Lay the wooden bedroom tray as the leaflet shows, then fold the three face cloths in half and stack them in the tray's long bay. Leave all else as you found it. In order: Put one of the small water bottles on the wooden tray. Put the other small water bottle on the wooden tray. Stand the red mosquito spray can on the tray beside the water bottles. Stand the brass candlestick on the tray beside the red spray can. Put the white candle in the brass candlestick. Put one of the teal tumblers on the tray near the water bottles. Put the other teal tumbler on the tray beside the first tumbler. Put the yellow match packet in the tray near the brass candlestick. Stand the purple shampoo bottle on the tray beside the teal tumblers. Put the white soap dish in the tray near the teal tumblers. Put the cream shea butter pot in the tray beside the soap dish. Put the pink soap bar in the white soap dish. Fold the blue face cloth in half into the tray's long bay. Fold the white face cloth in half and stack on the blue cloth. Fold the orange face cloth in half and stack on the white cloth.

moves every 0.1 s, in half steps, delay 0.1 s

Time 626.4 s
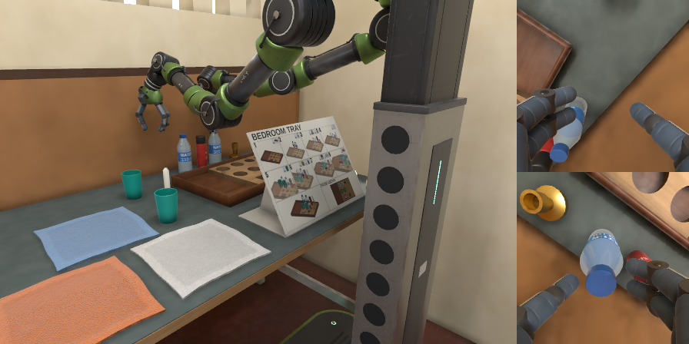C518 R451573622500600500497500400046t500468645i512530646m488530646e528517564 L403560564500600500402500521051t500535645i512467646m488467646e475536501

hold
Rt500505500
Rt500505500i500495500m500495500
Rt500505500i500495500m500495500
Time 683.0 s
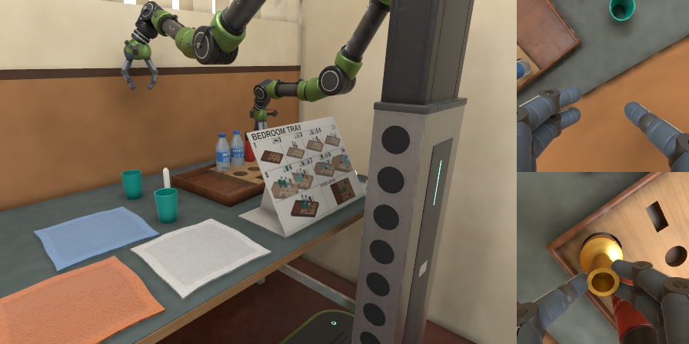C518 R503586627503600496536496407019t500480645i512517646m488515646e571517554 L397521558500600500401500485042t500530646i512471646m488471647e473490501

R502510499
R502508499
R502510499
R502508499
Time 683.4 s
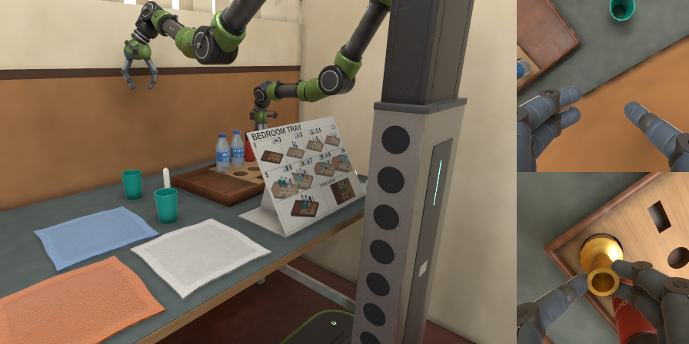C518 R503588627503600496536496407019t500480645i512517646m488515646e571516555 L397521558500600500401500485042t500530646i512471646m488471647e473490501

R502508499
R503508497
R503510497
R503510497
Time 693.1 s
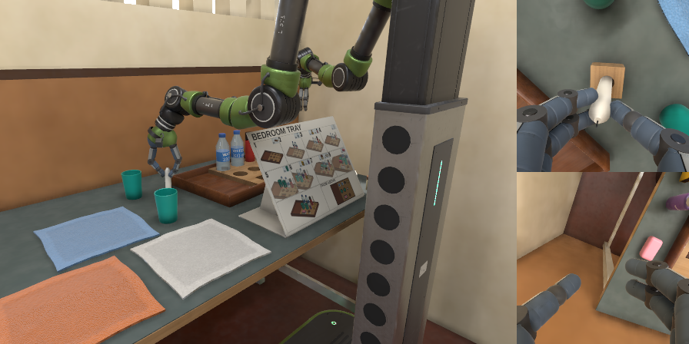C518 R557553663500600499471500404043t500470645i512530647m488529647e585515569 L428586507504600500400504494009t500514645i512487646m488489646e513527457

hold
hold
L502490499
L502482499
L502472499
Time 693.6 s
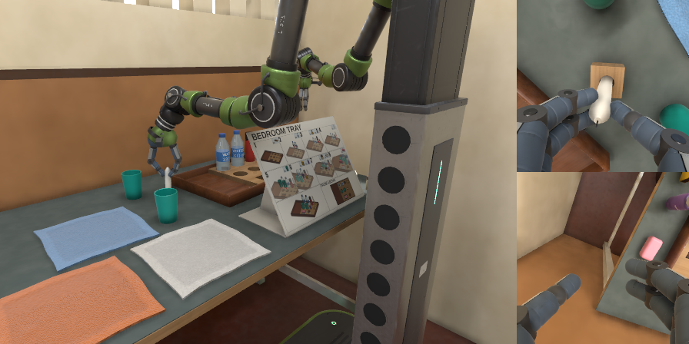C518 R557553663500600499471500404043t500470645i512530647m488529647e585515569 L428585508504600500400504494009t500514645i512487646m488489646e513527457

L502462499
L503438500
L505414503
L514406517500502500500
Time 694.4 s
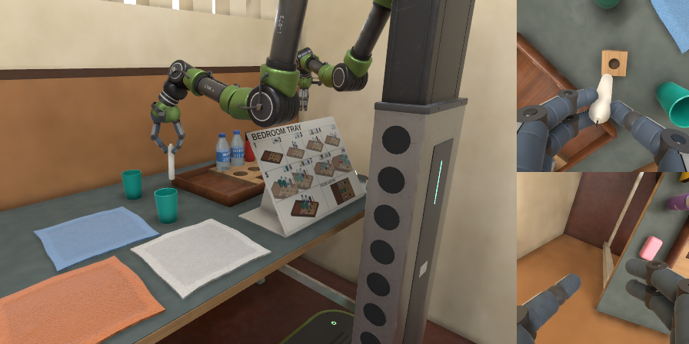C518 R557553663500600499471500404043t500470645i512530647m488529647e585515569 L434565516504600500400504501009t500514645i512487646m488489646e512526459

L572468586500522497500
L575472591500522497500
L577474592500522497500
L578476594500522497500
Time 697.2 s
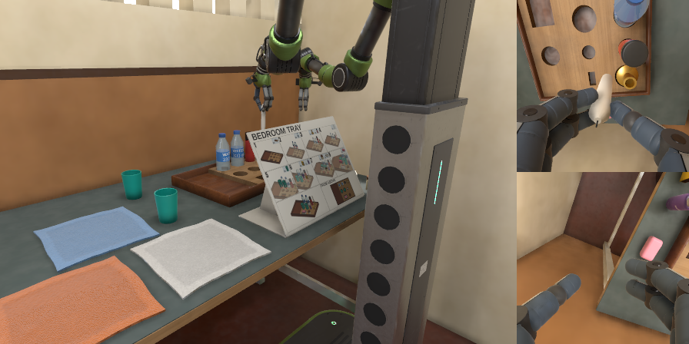C518 R557553663500600499471500404043t500470645i512530647m488529647e585515568 L506548618504600493441508580009t500514645i512487646m488489646e520492521

L483492574503516500500
L489494543
hold
L497496503
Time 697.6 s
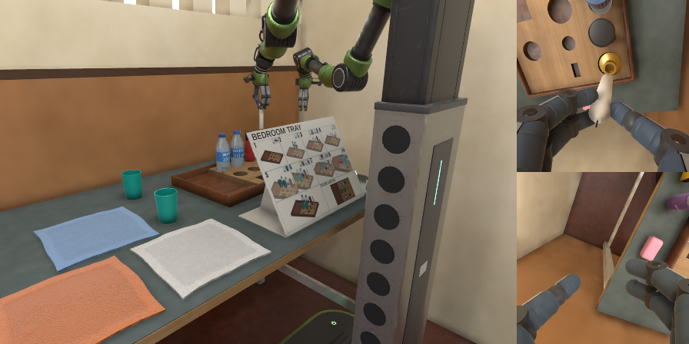C518 R557553663500600499471499404043t500470645i512530647m488529647e585515568 L504547628504600493447508584009t500514645i512487646m488489646e519476531

hold
hold
hold
L499496493
L500496490
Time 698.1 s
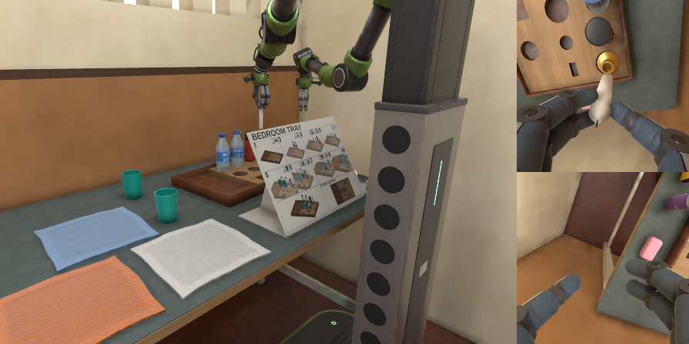C518 R557553663500600499471499404043t500470645i512530647m488529647e585515568 L504547628504600494447507584009t500514645i512487646m488489646e518475531

L500496487
hold
L498496488
hold
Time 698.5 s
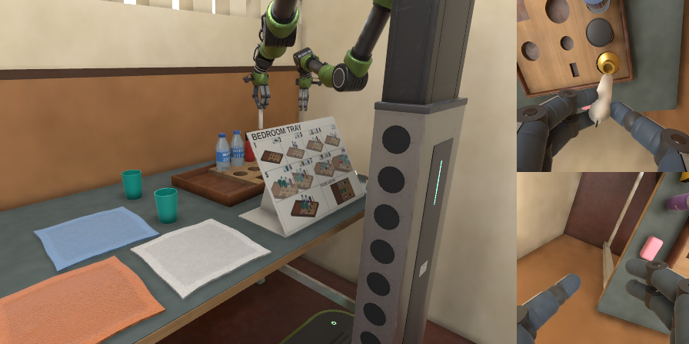C518 R557553663500600499471499404043t500470645i512530647m488529647e585515568 L503547627504600494447507584009t500514645i512487646m488489646e518478530

L499498493
hold
hold
hold
hold
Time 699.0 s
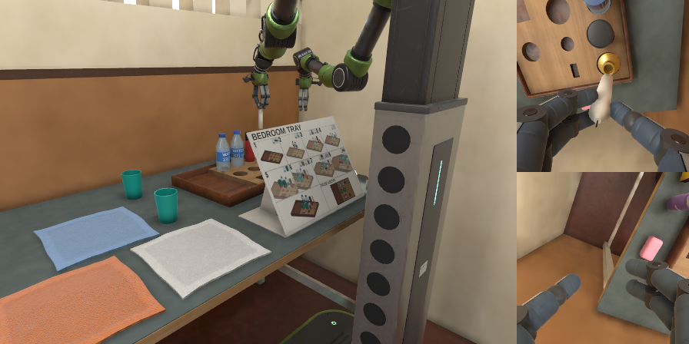C518 R557553663500600499471499404043t500470645i512530647m488529647e585515568 L503547627504600494447507584009t500514645i512487646m488489646e518478530

hold
L500496490
hold
hold
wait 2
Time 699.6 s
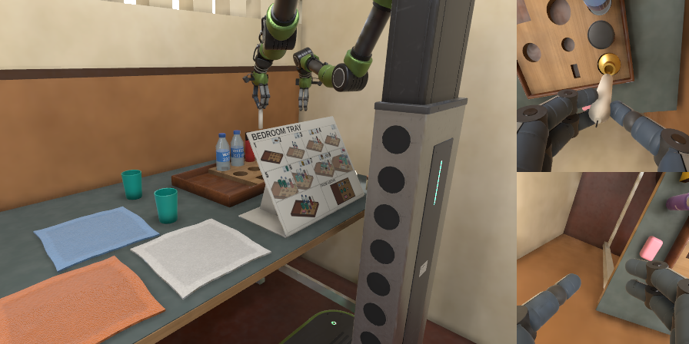C518 R557553663500600499471499404043t500470645i512530647m488529647e585515568 L503547626504600494447507584009t500514645i512487646m488489646e518480529

hold
R500506497e500506503 L501504494e498498504
R500520497e500520503 L501520494e498512504
R500540497e500538503 L501540494e499528506
R500556497e498550501 L501556494e498538507
R500564497e500556500 L499564496e498542507
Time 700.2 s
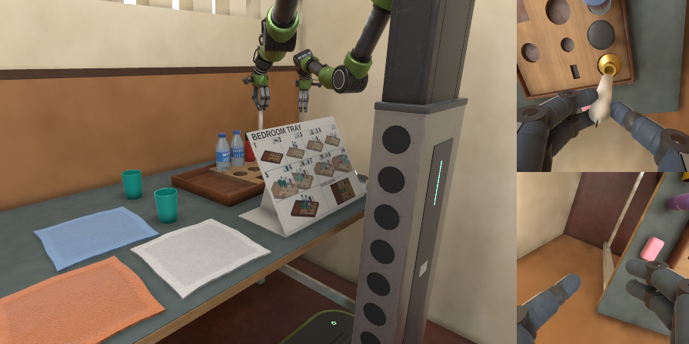C518 R557557663500600499471500404043t500470645i512530647m488529647e585519568 L503551626504600494447508584009t500514645i512487646m488489646e518484529

R500562497e500556500 L499562496e498544507
R500556497e500556503 L499556496e499546506
R500546497e498556504 L501546494e500552503
R500530497e498544504 L501530494e498544501
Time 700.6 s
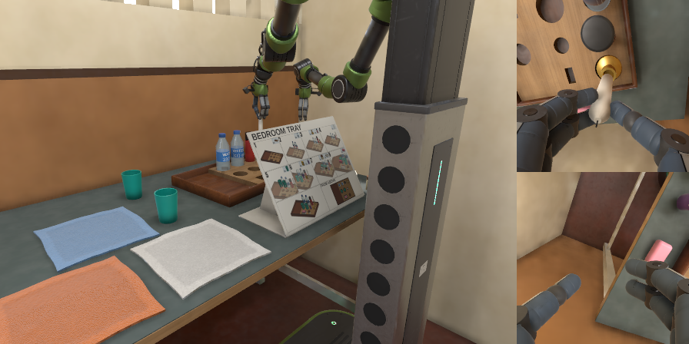C518 R557567663500600499471499404043t500470645i512530647m488529647e585528568 L503561627504600493447508584009t500514645i512487646m488489646e518492529

hold
hold
hold
hold
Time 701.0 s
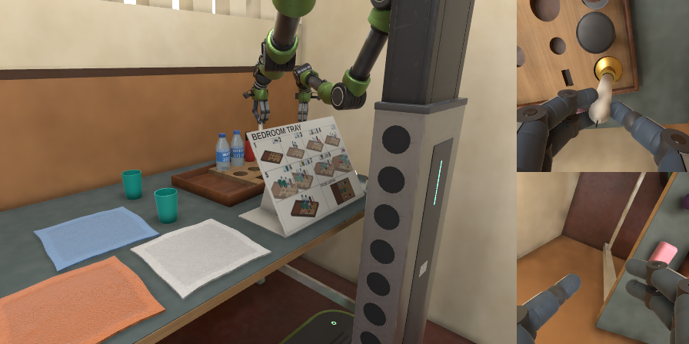C518 R557570663500600500471500404043t500470645i512530647m488529647e585532568 L503564627504600494447507584009t500514645i512487646m488489646e518496529

L501500494t500491497i500509496
L502502496
L500504497
hold
hold
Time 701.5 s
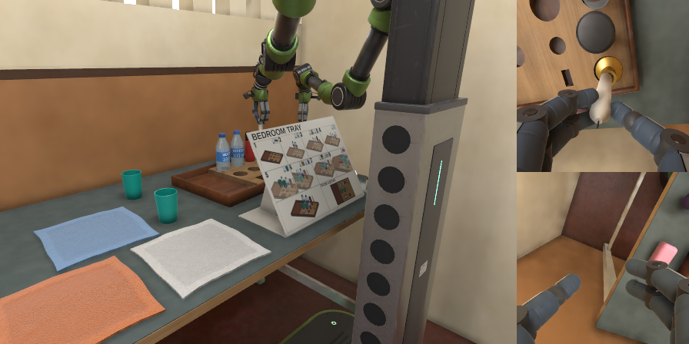C518 R557570663500600499471499404043t500470645i512530647m488529647e585531568 L503564627504600494447507584009t500514645i512487646m488489646e518496529

L501500494
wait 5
R500500497 L501498494
L501500494
R499504496 L501502494e499496508
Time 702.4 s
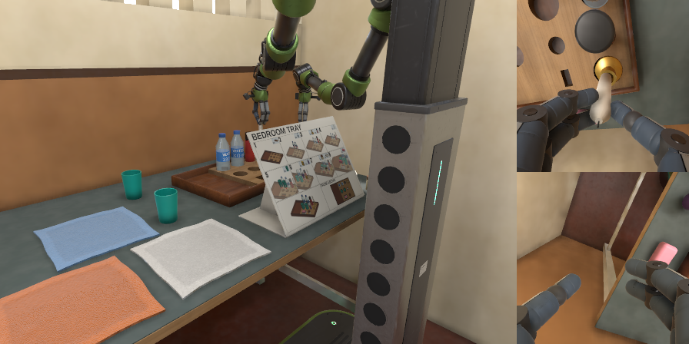C518 R557570663500600499471499404043t500470645i512530647m488529647e585532568 L503565627504600494447507584009t500514645i512487646m488489646e518496529

R501504494 L499504496e498496507
R499506496 L499506496e498500507
R500506497 L499508496e499500506
R500508497 L501510494e499502506
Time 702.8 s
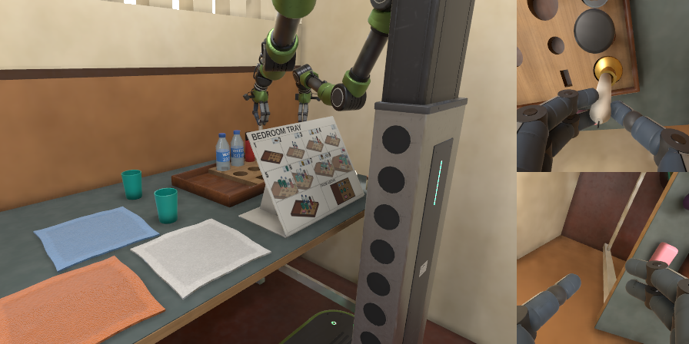C518 R557571663500600499471499404043t500470645i512530647m488529647e585533568 L503566627504600494447507584009t500514645i512488646m488489646e518496530

R500498497e498498504 L501498494e498492504
R500494497 Le498490504
hold
hold
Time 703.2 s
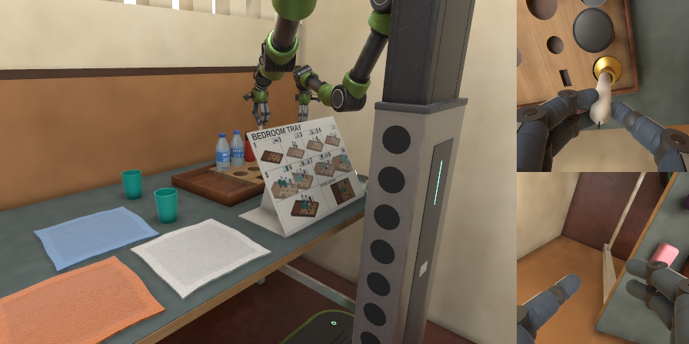C518 R557571663500600499471499404043t500470645i512530647m488529647e585533568 L503566627504600494447507584009t500514645i512488645m488489646e518496530

hold
L501494494
L501490494
L500490497
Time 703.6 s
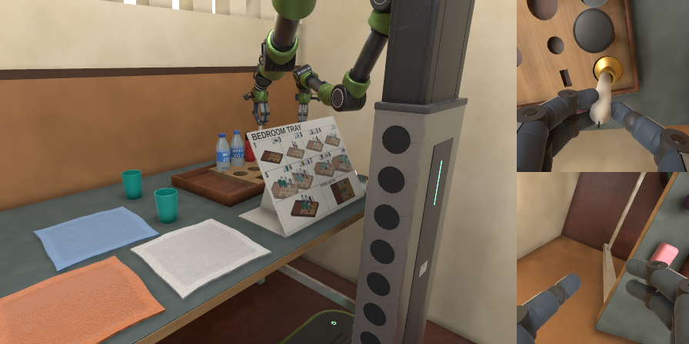C518 R557571663500600499471499404043t500470645i512530647m488529647e585533568 L503566627504600493447508584009t500514645i512488645m488489646e518496530

hold
L500492497t500490496i500508498m500507498
L500494497
hold
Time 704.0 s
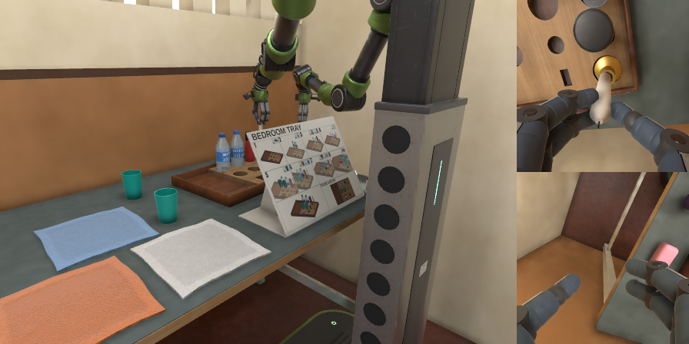C518 R557571663500600499471499404043t500470645i512530647m488529647e585533568 L503565627504600494447508584009t500514645i512487646m488489646e518496530

hold
hold
L501498494
L501500494
hold
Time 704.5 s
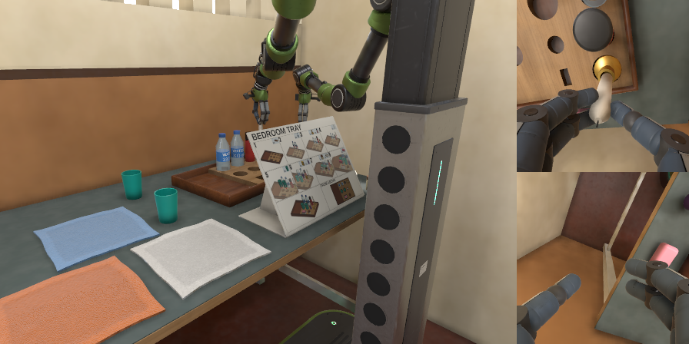C518 R557571663500600499471499404043t500470645i512530647m488529647e585533568 L503565627504600494447507584009t500514645i512487646m488489647e518496530

hold
hold
L502496493
hold
L501498492
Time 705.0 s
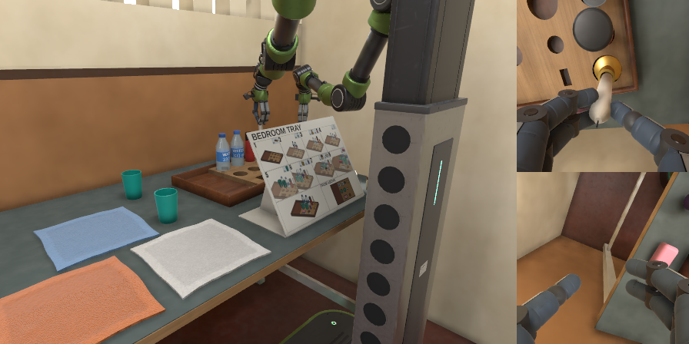C518 R557571663500600499471499404043t500470645i512530647m488529647e585533568 L503565627504600494447507584009t500514645i512487646m488489647e518496530

hold
hold
hold
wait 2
R500500497 L501498494
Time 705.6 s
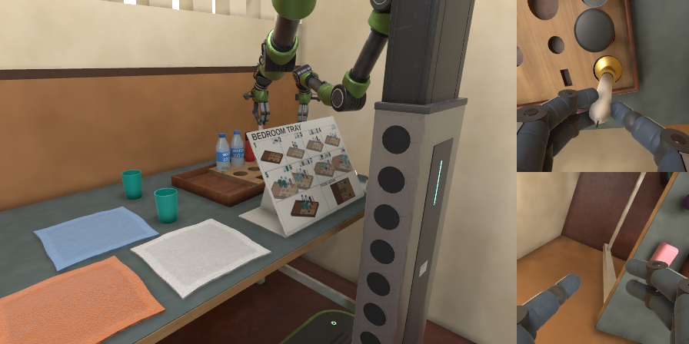C518 R557571663500600499471499404043t500470645i512530647m488529647e585533568 L503565627504600494447507584009t500514645i512487646m488489647e518497530

R500502497 L501500494
R500504497 L501502494
R500504497e498506504 L501504494e498500504
R500506497e498508504 L502506496e498504504
R500508497e498510504 L501508494e498506504
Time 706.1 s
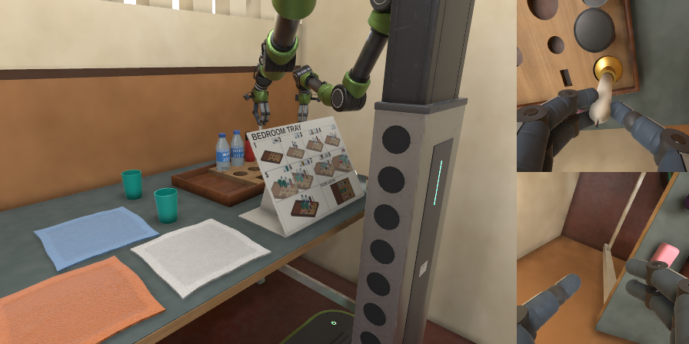C518 R557572663500600499471499404043t500470645i512530647m488529647e585534568 L503566627504600494447507584009t500514645i512487646m488489647e518497530

R500508497e498510504 L501508494e498506504
R500508497e498510504 L499508496e498504504
R499510496e498512504 L499510496e498506504
R499510496e498512504 L499510496e498506504
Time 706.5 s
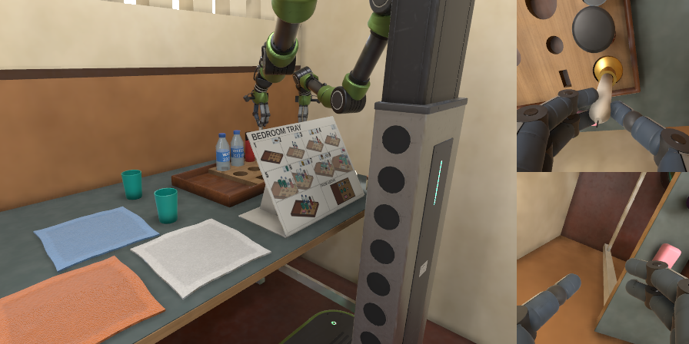C518 R557574663500600499471499404043t500470645i512530647m488529647e585536568 L504568627504600494447507584009t500514645i512487646m488489647e518499530

R500512497e498512504 L501510494e498506504
R500512497e498510504 L501510494e498506504
R500512497e498510504 L501512494e498506504
R500510497e498510504 L501512494e498504504
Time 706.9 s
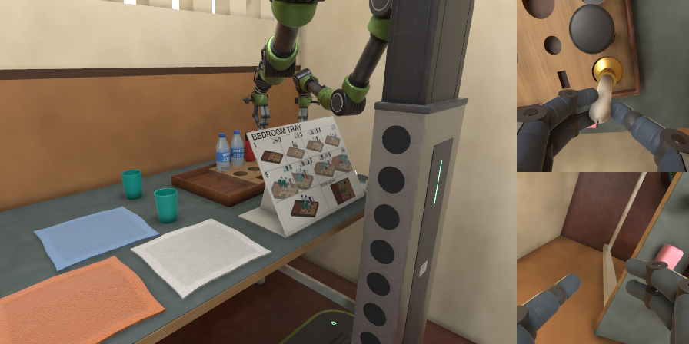C518 R557576663500600499471499404043t500470645i512530647m488529647e585538568 L503570627504600494447507584009t500514645i512487646m488489647e518501530

R500510497e498510504 L501510494e498504504
R500508497e498508504 L502508496e498504504
R500508497e498508504 L502506496e498502504
R500506497 L501506494e498500504
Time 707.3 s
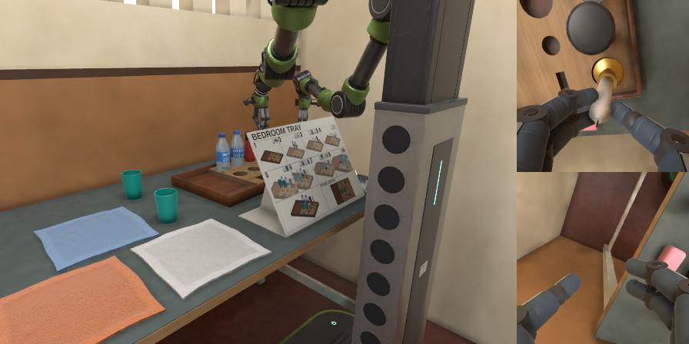C518 R557578663500600499471499404043t500470645i512530647m488529647e585540568 L504572627504600494447507584009t500514645i512487646m488489647e519503530

R500504497 Le498500504
R500496497 L501496494
hold
hold
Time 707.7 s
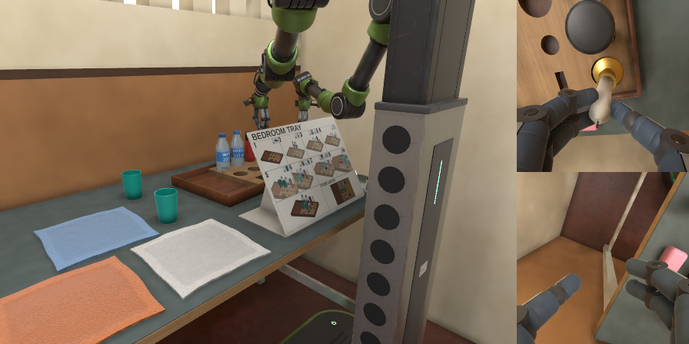C518 R557578663500600499471500404043t500470645i512530647m488529647e585540568 L504572627504600494447507584009t500514645i512487646m488489647e519504530

hold
hold
L501498494t500494498i500506498m500505498
Lt500498499i500502499m500502499
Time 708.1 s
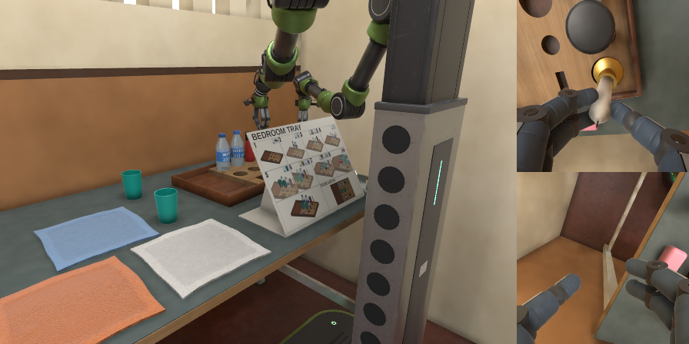C518 R557578663500600499471499404043t500470645i512530647m488529647e585540568 L504572627504600494447507584009t500514645i512487646m488489647e519504529

Lt500501500i500499500m500499500
L499498496t500502500i500498500m500498500
Lt500503500i500496500m500496500
Lt500504500i500495500m500494500
Lt500513500i500487500m500485500
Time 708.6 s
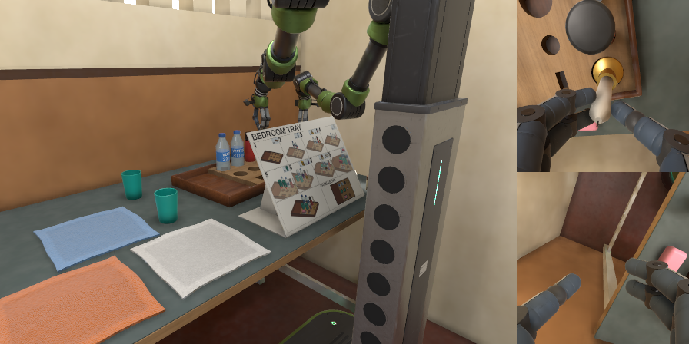C518 R557578663500600499471499404043t500470645i512530647m488529647e585540568 L504572627504600494447508584016t500518645i512484646m488485647e519504530

Lt500510500i500489500m500487500
Li500492500m500491500
hold
Lt500501500
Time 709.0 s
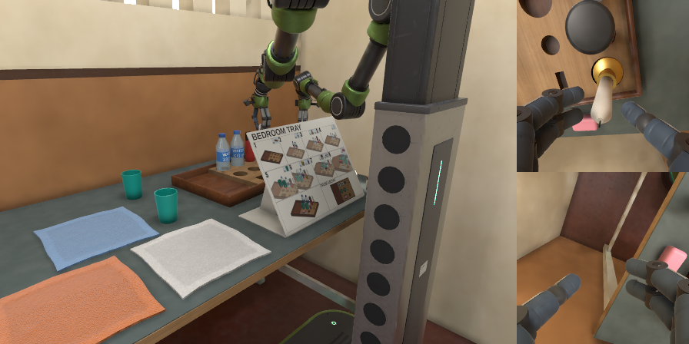C518 R557578663500600499471499404043t500470645i512530647m488529647e585540568 L504572627504600494447507584037t500527645i512473647m488473647e519504530

hold
hold
hold
hold
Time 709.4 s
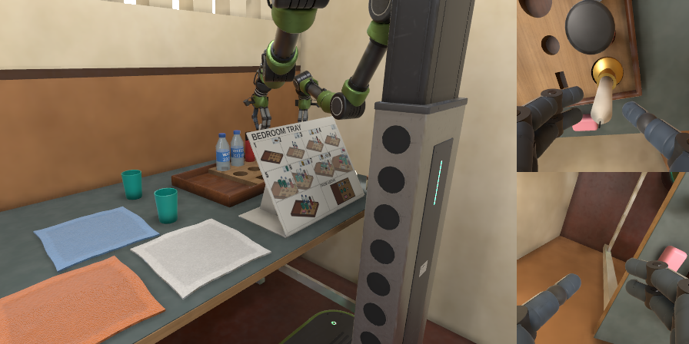C518 R557578663500600499471499404043t500470645i512530647m488529647e585540568 L504572627504600494447507584038t500528645i512473647m488473647e519504530

R500490497e500486503 L501490494e498480504
R500478497e500474503 L501478494e498468504
R500460497e498458504 L501460494e498452504
R500444497e498448504 L501444494e500444503
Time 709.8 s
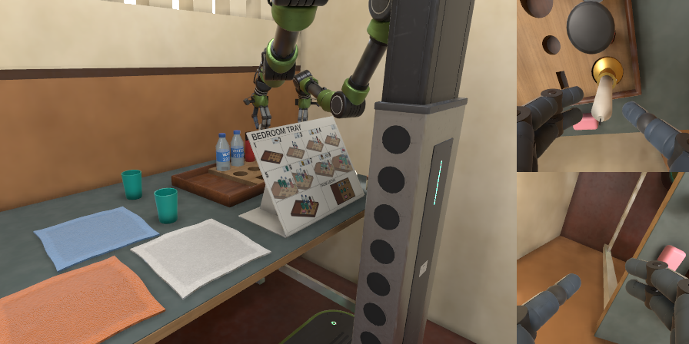C518 R557576663500600499471499404043t500470645i512530647m488529647e585538568 L504569627504600494447508584038t500528645i512473647m488473647e519501530

R500432497e497440505 L501432494e498440501
R500428497e497438505 L501428494e500438503
R500432497e497438505 L501432494e500436503
R500440497e498440504 L499438496e498434504
